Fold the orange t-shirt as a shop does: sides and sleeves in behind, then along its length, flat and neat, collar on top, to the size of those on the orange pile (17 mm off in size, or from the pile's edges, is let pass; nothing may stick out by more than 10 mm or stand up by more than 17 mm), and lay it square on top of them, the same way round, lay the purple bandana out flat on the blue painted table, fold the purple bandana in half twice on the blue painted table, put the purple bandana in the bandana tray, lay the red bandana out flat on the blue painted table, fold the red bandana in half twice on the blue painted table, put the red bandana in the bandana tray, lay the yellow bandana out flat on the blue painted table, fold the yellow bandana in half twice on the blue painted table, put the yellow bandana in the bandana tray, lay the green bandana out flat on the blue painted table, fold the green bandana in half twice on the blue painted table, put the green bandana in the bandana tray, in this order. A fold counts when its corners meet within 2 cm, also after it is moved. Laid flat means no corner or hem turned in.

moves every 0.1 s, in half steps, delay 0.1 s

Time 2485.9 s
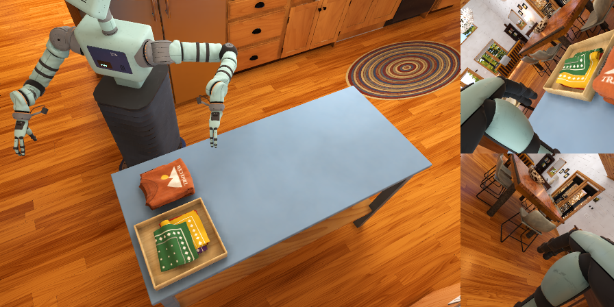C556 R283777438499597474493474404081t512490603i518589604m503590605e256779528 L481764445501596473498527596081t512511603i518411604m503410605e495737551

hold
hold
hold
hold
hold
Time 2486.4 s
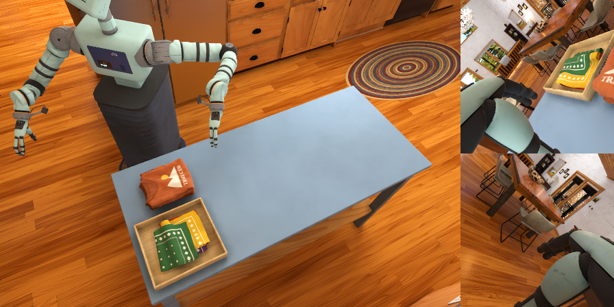C556 R283777438499597474493474404081t512490603i518589604m503590605e256779528 L481764445501596473498527596081t512511603i518411604m503410605e495737551

hold
hold
hold
hold
hold
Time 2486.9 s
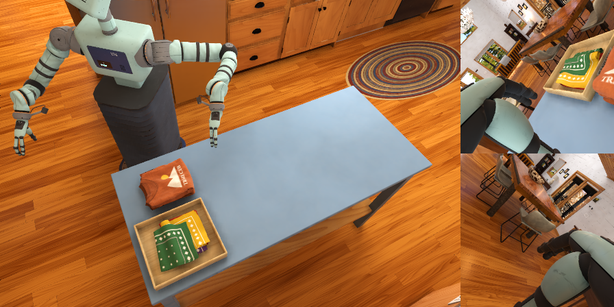C556 R283777438499597474493474404081t512490603i518589604m503590605e256779528 L481764445501596473498527596081t512511603i518411604m503410605e495737551

hold
hold
hold
hold
hold
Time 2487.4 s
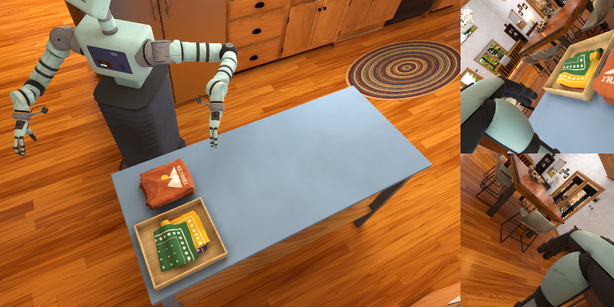C556 R283777438499597474493474404081t512490603i518589604m503590605e256779528 L481764445501596473498527596081t512511603i518411604m503410605e495737551

done
